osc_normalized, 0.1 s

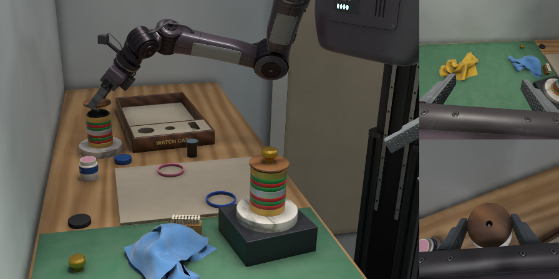R 402 -632 150, 45 -46 -77, -71 -70 0, 73. L 458 332 323, 67 -51 -54, -61 -79 -1, 110. Base. Camera 1018 642 587, -57 -73 -37, -79 62 0

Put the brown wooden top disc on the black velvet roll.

[-0.003, -0.001, -0.024, 0.000, 0.000, 0.000, -0.28, 0.000, 0.000, 0.000, 0.000, 0.000, 0.000, -1.00, 0.000, 0.000, 0.000]
